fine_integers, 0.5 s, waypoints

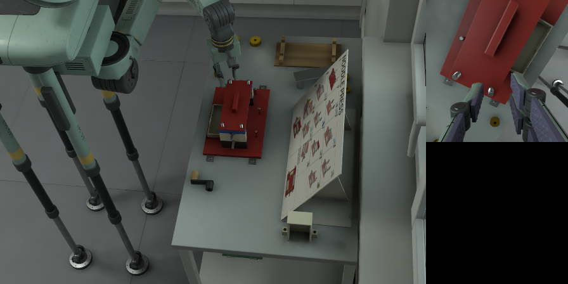R 545 74 162, 1 0 -100, -89 -45 -1, 33. Base. Camera 840 -1179 1560, -17 57 -80, 98 15 -11
54508,7415,16216,-26736,16369,-131,3268,0,0,0

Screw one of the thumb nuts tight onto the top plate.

50264,16912,10424,-30803,6138,-55,3272,-14,17,0
